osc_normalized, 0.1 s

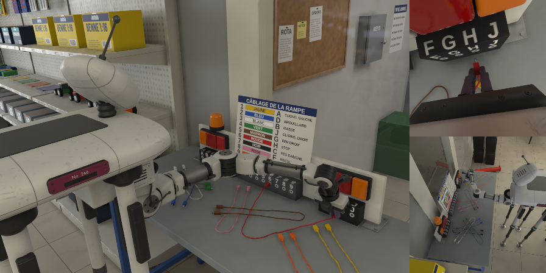R 825 -380 49, 44 0 -90, -2 -100 -1, 12. Base. Camera -255 -865 800, 63 69 -35, 72 -69 -6

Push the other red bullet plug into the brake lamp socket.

[0.031, -0.015, -0.009, 0.001, -0.044, 0.000, 1.00, 0.000, 0.000, 0.000]
